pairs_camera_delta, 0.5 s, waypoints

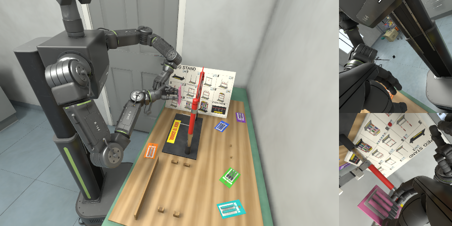R 40 -90 862, 97 13 -22, 25 -58 78, 32, tips 13 17 104, 19 61 105, 5 61 105, -8 36 47, -18 35 42. L -63 -130 985, -9 83 54, 66 -36 66, 21, tips 12 -23 105, 20 -57 106, 5 -57 105, -8 -34 55, -18 -33 50. Base. Camera 706, 4 -80 -60

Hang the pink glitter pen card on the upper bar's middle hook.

R: position x=+7 y=+3 z=-1 rotation rx=+0.1 ry=-0.3 rz=+0.0 grip=-14 thumb thumb_x=+0 thumb_y=+25 thumb_z=-7 index index_x=-1 index_y=-13 index_z=-3 middle middle_x=+0 middle_y=-12 middle_z=-4 ring ring_x=+0 ring_y=+0 ring_z=+0 little little_x=+0 little_y=+0 little_z=+0 | L: position x=+0 y=+0 z=-1 rotation rx=+0.1 ry=+0.0 rz=+0.0 grip=-1 thumb thumb_x=+0 thumb_y=+0 thumb_z=+0 index index_x=+0 index_y=+0 index_z=+0 middle middle_x=+0 middle_y=+1 middle_z=+0 ring ring_x=+0 ring_y=+0 ring_z=+0 little little_x=+0 little_y=+0 little_z=+0 | base forward=+0 left=+0 turn_left=+0.0
